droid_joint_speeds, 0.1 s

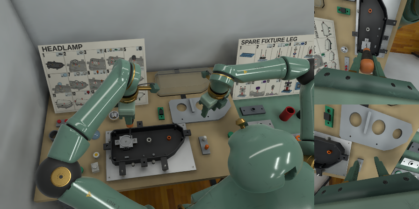R joints 135 29 -102 109 -98 101 -151, 479 -97 129, 1 0 -100, 27 -96 0, 44. L joints 151 43 -111 100 -98 118 -97, 505 223 223, 0 1 -100, -94 34 0, 29. Torso joints 170. Base. Camera 89 314 902, 52 -24 -82, -37 -93 4

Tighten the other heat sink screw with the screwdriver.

[-0.01, 0.00, 0.00, 0.01, -0.01, -0.01, 0.01, 0.60, 0.11, 0.03, -0.14, 0.01, 0.08, -0.05, 2.00, 1.00, 0.006, 0.000, 0.000, 0.00]
